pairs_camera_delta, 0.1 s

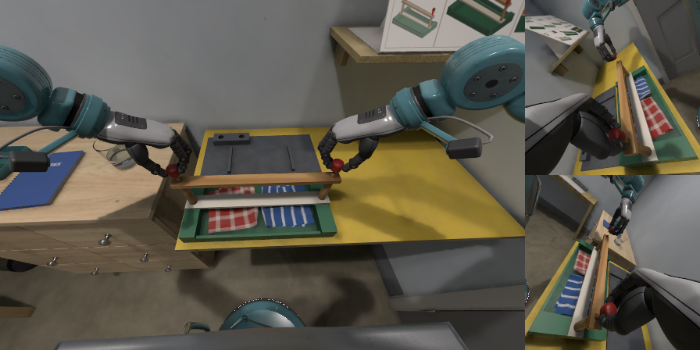R 165 -23 382, 0 61 79, -93 -29 23, 19, tips 15 30 125, 21 63 125, 5 64 125. L -193 -12 373, 1 61 79, -90 35 -26, 19, tips 15 -30 125, 21 -63 126, 4 -64 125. Base. Head -2 52. Camera 477, 0 -62 -79

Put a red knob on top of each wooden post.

R: position x=+0 y=+1 z=+2 rotation rx=-0.5 ry=+0.0 rz=+0.0 grip=-15 thumb thumb_x=+0 thumb_y=+6 thumb_z=-2 index index_x=+0 index_y=-4 index_z=-1 middle middle_x=+0 middle_y=-3 middle_z=-1 | L: position x=+0 y=+1 z=+2 rotation rx=+0.0 ry=-0.6 rz=+0.5 grip=-15 thumb thumb_x=+1 thumb_y=-6 thumb_z=-1 index index_x=+0 index_y=+4 index_z=-1 middle middle_x=+0 middle_y=+2 middle_z=-1 | base forward=+0 left=+0 turn_left=+0.0 | head pan=+0.0 tilt=-0.1
